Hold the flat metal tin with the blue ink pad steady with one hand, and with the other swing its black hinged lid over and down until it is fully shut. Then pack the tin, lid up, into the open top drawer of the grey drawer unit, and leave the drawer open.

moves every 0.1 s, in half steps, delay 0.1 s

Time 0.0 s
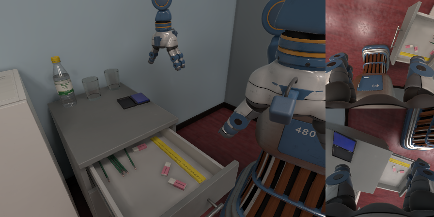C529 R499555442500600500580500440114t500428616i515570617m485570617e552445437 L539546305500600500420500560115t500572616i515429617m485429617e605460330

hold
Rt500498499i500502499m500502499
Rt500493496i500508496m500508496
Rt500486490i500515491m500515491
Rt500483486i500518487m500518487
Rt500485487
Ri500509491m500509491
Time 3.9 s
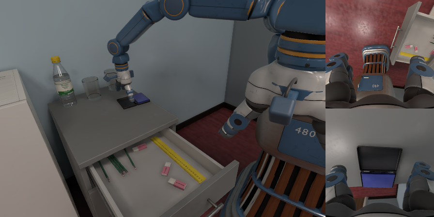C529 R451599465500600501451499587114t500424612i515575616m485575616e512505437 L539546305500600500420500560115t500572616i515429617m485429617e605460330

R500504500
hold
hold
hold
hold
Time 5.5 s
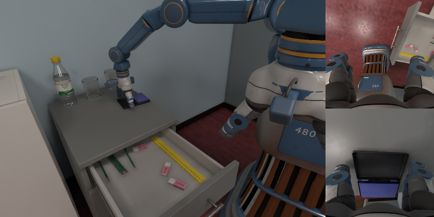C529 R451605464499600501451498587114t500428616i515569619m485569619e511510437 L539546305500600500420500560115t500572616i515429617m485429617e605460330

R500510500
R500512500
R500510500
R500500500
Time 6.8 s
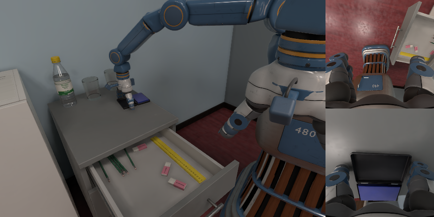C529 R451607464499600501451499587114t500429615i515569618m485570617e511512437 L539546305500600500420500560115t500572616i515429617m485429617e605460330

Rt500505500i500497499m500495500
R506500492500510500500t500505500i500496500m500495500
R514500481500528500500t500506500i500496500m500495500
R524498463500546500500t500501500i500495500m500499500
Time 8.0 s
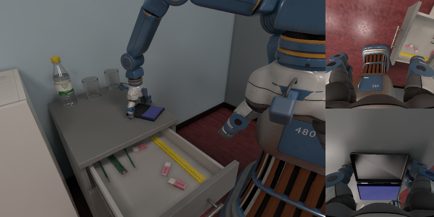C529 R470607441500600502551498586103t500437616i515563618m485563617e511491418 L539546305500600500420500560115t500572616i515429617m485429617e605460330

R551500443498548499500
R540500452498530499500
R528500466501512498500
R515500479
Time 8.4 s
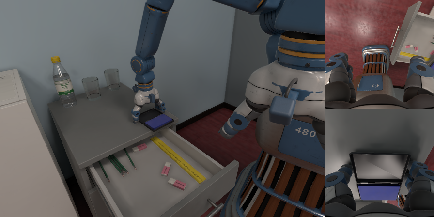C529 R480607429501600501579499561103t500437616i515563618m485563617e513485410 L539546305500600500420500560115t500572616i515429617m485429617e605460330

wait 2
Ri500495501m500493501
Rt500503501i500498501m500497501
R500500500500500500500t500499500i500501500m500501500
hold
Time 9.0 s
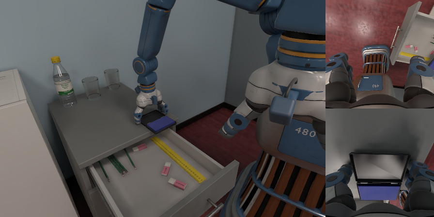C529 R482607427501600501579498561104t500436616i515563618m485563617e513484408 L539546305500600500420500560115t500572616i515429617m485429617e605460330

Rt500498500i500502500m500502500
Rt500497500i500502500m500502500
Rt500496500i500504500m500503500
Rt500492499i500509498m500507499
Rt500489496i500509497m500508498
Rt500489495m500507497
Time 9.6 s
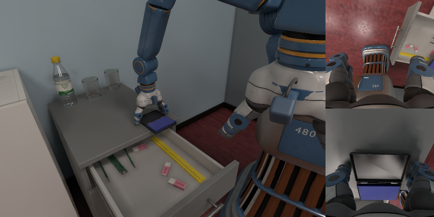C529 R482607426501600501579498561114t500430616i515570617m485569617e513484408 L539546305500600500420500560115t500572616i515429617m485429617e605460330

Rt500491495m500504498
R500498500t500497499
Rt500501501
R500494500
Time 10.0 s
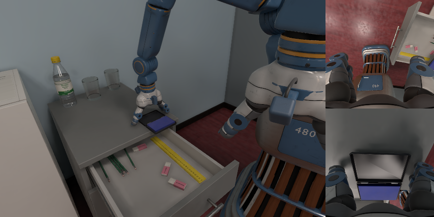C529 R482606426501600501579498561114t500421611i515575615m485574615e513484408 L539546305500600500420500560115t500572616i515429617m485429617e605460330

R501490498502498501500
R506488495510496507500
R513490489518494513500
R519492481529488521500
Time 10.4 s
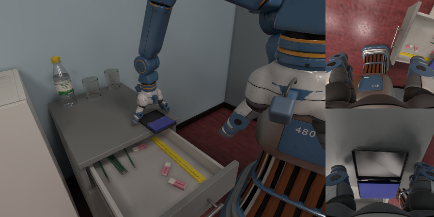C529 R483605426497600506578498562114t500423613i515575615m485575615e514482406 L539546305500600500420500560115t500572616i515429617m485429617e605460330

R526492474539484528500
R532494469547486534500
R533496465553490539500
R532498464555494540500
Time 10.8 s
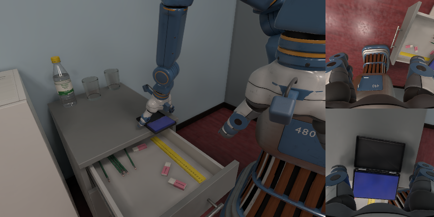C529 R489603419474590535572494569114t500424613i515575615m485575615e519480386 L539546305500600500420500560115t500572616i515429617m485429617e605460330

R528498466552498541500e606608310
R525500469549500541500e627626340
R524502470546500539500e626626382
R522506474538500533500e587596435
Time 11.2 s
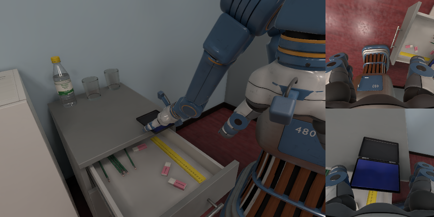C529 R495603412450559564573490567114t500424613i515575615m485575615e540502346 L539546305500600500420500560115t500572616i515429617m485429617e605460330

R519514481530500524500e543568475 Le500502500
R514520491521500518500
R507522498513502512500
R502516501508502506500
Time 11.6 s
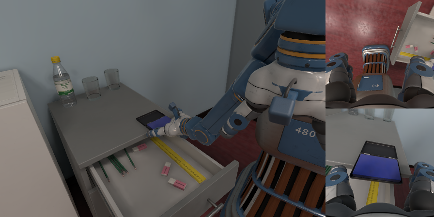C529 R498606408442535573575489565114t500424613i515575615m485575615e553519337 L539546305500600500420500560115t500572616i515429617m485429617e605460330

R500508503503500502500
hold
R500500500
hold
Rt500507503i500494503m500496503
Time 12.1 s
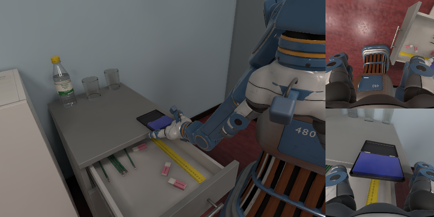C529 R498608408441532574576489564114t500424613i515575615m485575615e553523338 L539546305500600500420500560115t500572616i515429617m485429617e605460330

R499500502t500514503i500489503m500491503
R498500503i500488502m500490502
R499500504t500511501i500489501m500489502
Rt500501500i500495500m500495501
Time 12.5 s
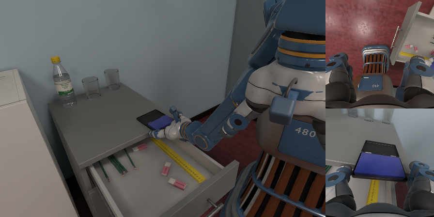C529 R498608408442532574576489564108t500435616i515565618m485567617e553523338 L539546305500600500420500560115t500572616i515429617m485429617e605460330

R499498502t500497500i500496500m500502501
Rt500503501i500499500m500497501
Rt500509502i500496501m500493502
R499500502t500515502i500493502m500488502
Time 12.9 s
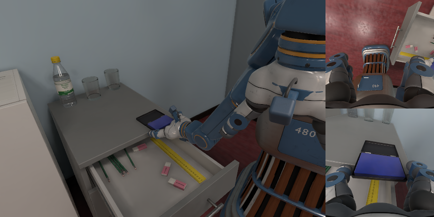C529 R498608409442532574576489564106t500435616i515560618m485567617e553523338 L539546305500600500420500560115t500572616i515429617m485429617e605460330

Rt500514502i500492502m500488502
Ri500493501m500488502
Ri500495500m501486503
Rm501485503
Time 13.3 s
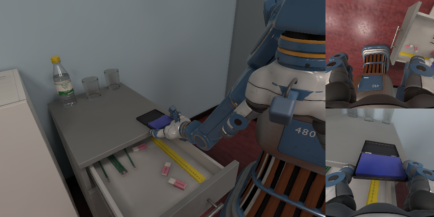C529 R498608409442532574576488564096t500441617i515553619m484566617e552523338 L539546305500600500420500560115t500572616i515429617m485429617e605460330

Rt500509501
Rt500508501m501487503
Ri500505500
Rt500507501i500509498
Ri500509498
Ri500509498
Ri500509497
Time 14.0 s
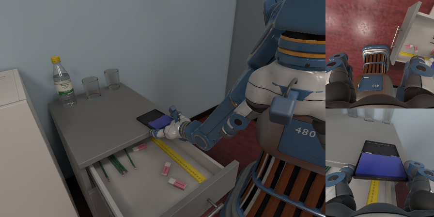C529 R498608409441532574576488564098t500441617i515557618m484566616e553523338 L539546305500600500420500560115t500572616i515429617m485429617e605460330

Ri500509497
Ri500509497
Ri500509496
Ri500509496
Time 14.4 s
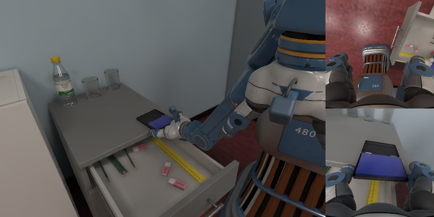C529 R498608409441532574576488564103t500441617i515566615m484566616e552523338 L539546305500600500420500560115t500572616i515429617m485429617e605460330

hold
hold
R499492502491500491500 L501504506506498502500t500495500i500506500m500506500
R496486505480500483500 L501508513515496503500t500489500i500511500m500511500
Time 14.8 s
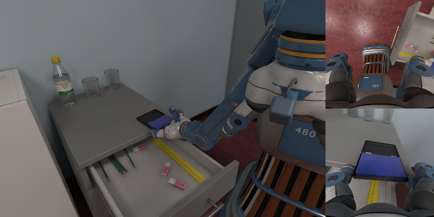C529 R498608409441532574576488564107t500441617i515574612m484566616e552523338 L539546305500600500420500560115t500572616i515429617m485429617e605460330

R495480506472498474500 L499512519524492505500t500488500i500512500m500512500
R494474508466498468500 L498516523528490506500t500489499i500510499m500510499
R493472512462500464500e430382555 L497520528531490508500t500497500i500502500m500502500
R492474514460502463500e395360604 L498522530536488509500i500500499m500500499
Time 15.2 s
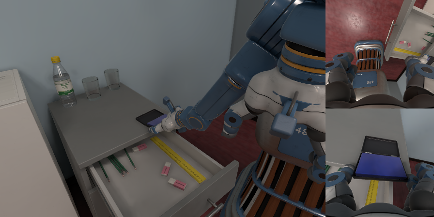C529 R496604410449556565573488568107t500441617i515575612m484566616e550510339 L538549309496599516417488555097t500561616i515441618m485441618e606462325

R488478516458502459500 L498524533540486509500t500498500i500501500m500501500
R481476519455500457500 L498526536545486510500t500491501i500507501m500507501
R477474521450498456500 L499528539546486511500t500499500i500502500m500502500
R475474524450498456500 L498530540548484513500t500498500i500503500m500503500
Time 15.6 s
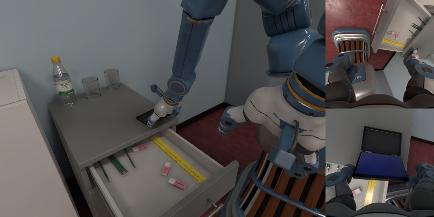C529 R494599414472586542570489570107t500441617i515575612m484566616e529481367 L538554316487589544414468539092t500558616i515443617m485443617e608467315

R478462523456494458500 L498530540548484513500t500502499i500499499m500499499
R483444517463488463500 L499528539549484511500
R494424505475480477500 L499528539549484511500
R507408490490468490500 L498530540546484511500i500499500m500499500
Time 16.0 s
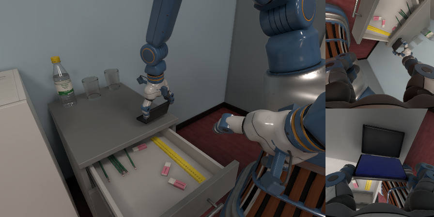C529 R490590418500600510564492576107t500441617i515575612m484566616e523469392 L537561325473566570414451514089t500557616i515445617m485445617e611478302

R516414462497456498500 L498530540546484511500
R518434434500444500500 L499530539549484511500
R519448423501436498500 L498530540549484511500
R520452418500434500500 L498530540548484513500
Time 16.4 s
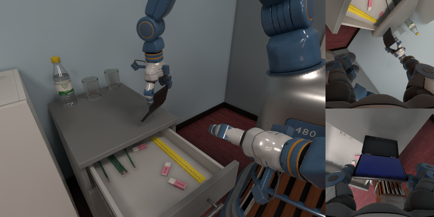C529 R492572411502600505536494593107t500441617i515575612m484566616e535455393 L537568334460535585418445484090t500557616i515444617m485444617e615496292

R520452418500434500500 L498530540546484511500
R522452419500436500500 L498530540546484511500
R521452421500436500500 L498530540546484511500
R521452424500434500500 L497530542547484510500
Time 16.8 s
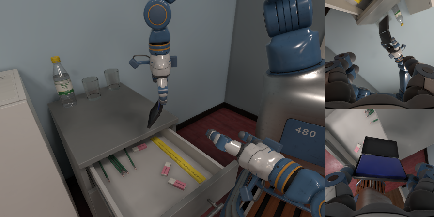C529 R497561392499600506485494599107t500441617i515575612m484566616e546447390 L536575343448499585427449455090t500557616i515444617m485444617e618520288

R521454427500436500500 L495530544545486510500
R521456427500436500500 L491530546540486509500
R520458433500442500500 L483528544530490507500
R516464440500450500500 L476522540516494505500
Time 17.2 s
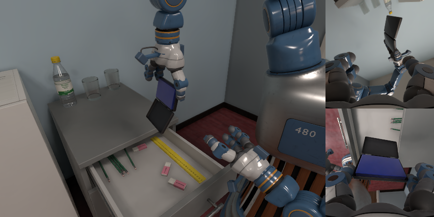C529 R501551376496600506439493579107t500441617i515575612m484566616e554442392 L535582352440467573437464432090t500557616i515444617m485444617e619546294

R511472454498460499500 L476516532
R509480467498472499500 L482512524503500500500
R506486482500484500500 L489508515
R502494494 L495502506
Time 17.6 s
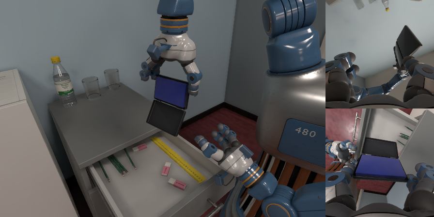C529 R504545365495600504418494556107t500441617i515575612m484566616e557440393 L530586360439460569439468427090t500557616i515444617m485444617e615554302

hold
hold
L499498502t500499500i500501500m500501500
L491490513501500498500t500495500i500505500m500505500
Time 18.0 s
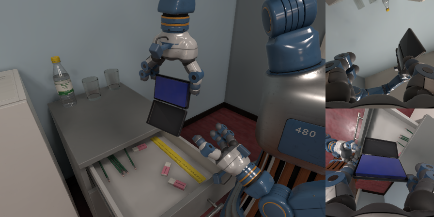C529 R504544364495600504416493554107t500441617i515575612m484566616e557440393 L529586360439460569439469427090t500557616i515444617m485444617e615555302

L477480528505500496500
L468472541505500496500t500495500i500505500m500505500
L460468545505500496500t500495500i500505500m500505500
L454468533505500496500t500495500i500505500m500505500e463482523
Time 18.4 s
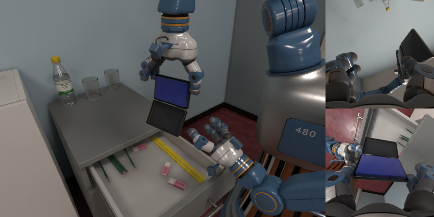C529 R504544364495600504416493554107t500441617i515575612m484566616e557440393 L525582366438460567438472427082t500553616i515448617m485448617e612554305

L452472512505500496500t500495500i500505500m500505500e463480523
L451478479502498497500t500495500i500505500m500505500e473482517
Re495500506 L453480453t500495500i500505500m500505500
L457472444500500500500t500495500i500505500m500505500
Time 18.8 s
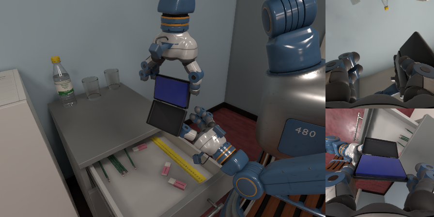C529 R504544364495600504416494554107t500441617i515575612m484566616e557440393 L514576368437459566438476426072t500548616i515453617m485453617e604550309

L462460450t500495500i500505500m500505500
R502498501 L472446464t500495500i500505500m500505500
L484440478t500495500i500505500m500505500
L493448492t500495500i500505500m500505500
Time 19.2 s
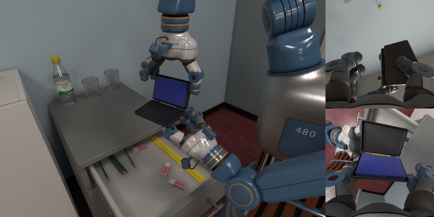C529 R504544364495600504416494554107t500441617i515575612m484566616e557440394 L506568358437459566437476426062t500543616i515458617m485458617e601544309

L498458499t500495500i500505500m500505500
L503466502t500495500i500505500m500505500
L508470506t500495500i500505500m500505500
L510472510t500495500i500505500m500505500
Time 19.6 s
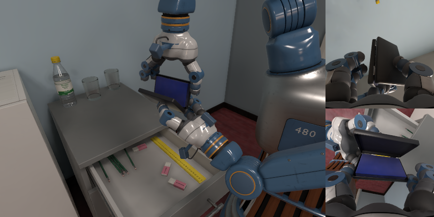C529 R504544364495600504416494554107t500441617i515575612m484566616e557440394 L505558357437459566438476426052t500537616i515463617m485463617e602538305

L509474514t500495500i500505500m500505500
L509478514t500495500i500505500m500505500
L511482513t500495500i500505500m500505500
L510482510t500495500i500505500m500505500
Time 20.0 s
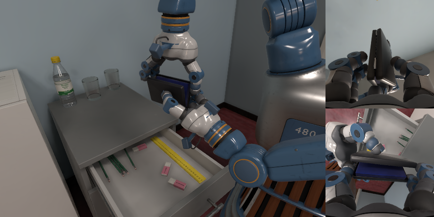C529 R504544364495600504416494554107t500441617i515575612m484566616e557440394 L507552359437459566438476426042t500532616i515468617m485468617e604534302

L509482509t500495500i500505500m500505500
L504488505t500495500i500505500m500505500
L498496499t500495500i500505500m500505500
Lt500495500i500505500m500505500
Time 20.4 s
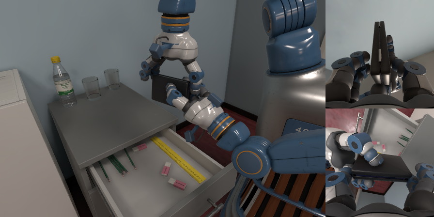C529 R504544364495600504416494554107t500441617i515575612m484566616e557440394 L508549361437459566438476425031t500527616i515473617m485473617e605533300

Lt500495500i500505500m500505500
Lt500495500i500505500m500505500
Lt500501500i500505500m500505500
Lt500501500i500505500m500505500
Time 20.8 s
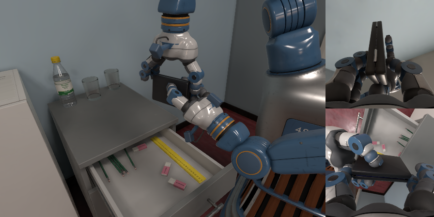C529 R504544364495600504416494554107t500441617i515575612m484566616e557440394 L508549361437459566438476426022t500522616i515478617m485478617e605533300

Li500502500m500505500
Li500500499m500506500
Lt500496498i500503498m500502498
L500498500t500489495i500508496m500506496
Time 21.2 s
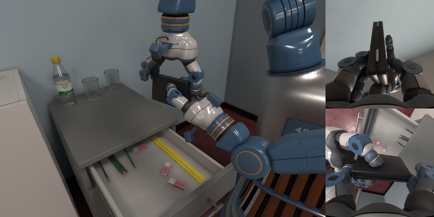C529 R504544364495600504416493554107t500441617i515575612m484566616e557440394 L508549361437459566438476426020t500524616i515480618m485482618e605533300

Lt500484491i500512494m500510493
Lt500484491i500513494m500512493
Lt500487492
Lt500494497i500506498m500506498
